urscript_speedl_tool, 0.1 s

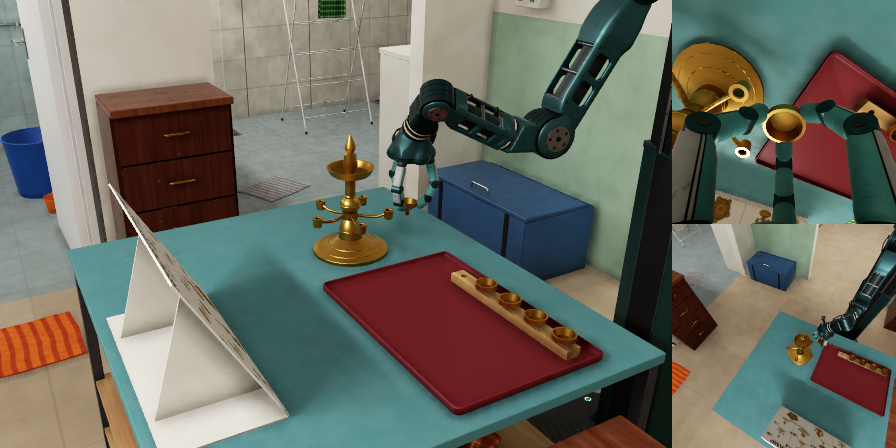R 146 540 1349, -5 100 -1, 47 1 -88, 34, tips 0 -26 152, 22 13 152, -21 12 152. Base. Camera 677, 0 40 92, 100 1 0

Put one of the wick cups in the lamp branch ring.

speedl(in_tool([-0.036, -0.139, -0.003, 0.03, 0.01, 0.04]), a=5)
rq_move(222)
set_thumb([0.000, 0.000, 0.000])
set_index([0.000, 0.000, 0.000])
set_middle([0.000, 0.000, 0.000])
set_base([0.000, 0.000, 0.00])
